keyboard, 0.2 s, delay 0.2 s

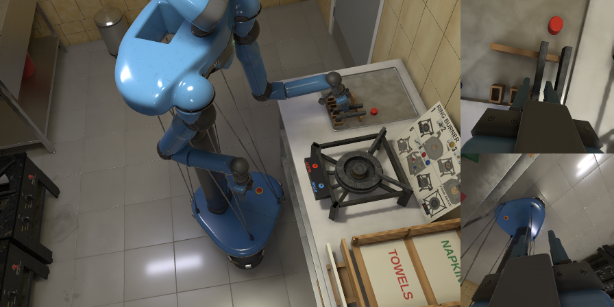R -132 1608 839, 0 100 0, -37 0 -93, 44. L 364 1649 1302, 34 94 4, 13 0 -99, 31. Base. Camera 1716, -10 83 54, 99 12 0

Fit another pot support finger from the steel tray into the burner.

-
